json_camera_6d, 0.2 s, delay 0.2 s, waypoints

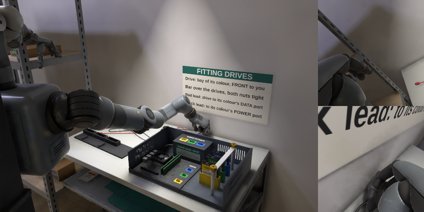R 230 141 1417, 5 78 63, 96 14 -24, 0, tips 18 37 108, 24 51 110, 6 44 67, -13 41 60. L -502 -209 1190, 7 82 56, -34 55 -76, 96, tips 17 13 122, 29 -106 123, 6 -107 125, -18 -107 121. Base. Camera 636, -3 -94 -34
{"right": {"position": [0.230, 0.141, 1.417], "rotation": [0.274, -0.612, 0.742, 0.961, 0.136, -0.242], "gripper": 0.000, "thumb": [0.018, 0.037, 0.108], "index": [0.024, 0.051, 0.110], "middle": [0.006, 0.044, 0.067], "ring": [-0.013, 0.041, 0.060]}, "left": {"position": [-0.502, -0.209, 1.190], "rotation": [0.936, 0.137, -0.324, -0.344, 0.552, -0.760], "gripper": 0.096, "thumb": [0.017, 0.013, 0.122], "index": [0.029, -0.106, 0.123], "middle": [0.006, -0.107, 0.125], "ring": [-0.018, -0.107, 0.121]}, "base": [0.000, 0.000, 0.000]}

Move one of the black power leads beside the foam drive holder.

{"right": {"position": [0.203, 0.077, 1.399], "rotation": [0.205, -0.602, 0.771, 0.978, 0.099, -0.183], "gripper": 0.000, "thumb": [0.018, 0.039, 0.107], "index": [0.024, 0.048, 0.108], "middle": [0.006, 0.044, 0.067], "ring": [-0.013, 0.042, 0.059]}, "left": {"position": [-0.503, -0.209, 1.189], "rotation": [0.936, 0.140, -0.323, -0.344, 0.555, -0.758], "gripper": 0.096, "thumb": [0.017, 0.013, 0.122], "index": [0.029, -0.106, 0.123], "middle": [0.006, -0.107, 0.125], "ring": [-0.018, -0.107, 0.121]}, "base": [0.000, 0.000, -0.001]}
